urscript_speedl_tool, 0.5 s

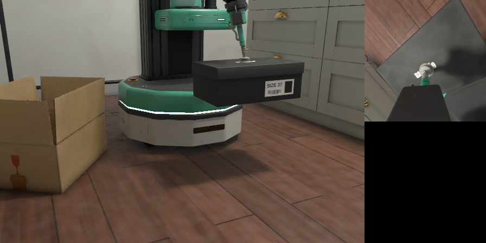R 214 139 1135, 21 97 -9, -95 23 20, 0. Camera 508, 0 29 96, 100 0 0

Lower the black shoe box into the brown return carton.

speedl(in_tool([0.105, 0.127, -0.115, -0.03, 0.15, 0.67]), a=5)
rq_move(255)
